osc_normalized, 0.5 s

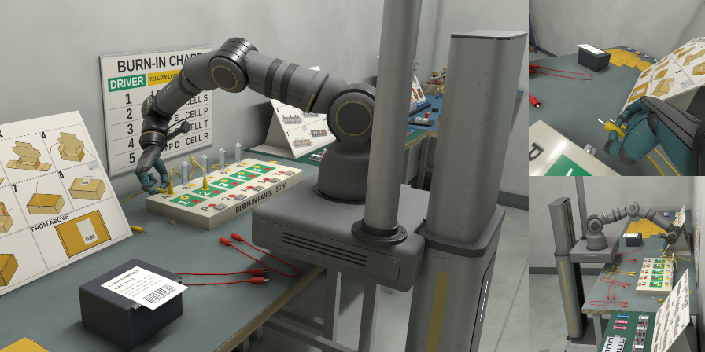R 490 98 73, -42 -5 -91, -1 100 -5, 1, tips 15 29 90, 16 48 91, 5 38 53. Base. Camera -308 905 499, 51 -80 -32, -84 -54 2

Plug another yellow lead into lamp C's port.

[-0.100, -0.515, 0.249, 0.019, -0.546, -0.008, 1.00, 0.005, -0.007, 0.006, 0.002, 0.007, 0.007, 0.000, 0.000, 0.000, 0.000, 0.000, 0.000]
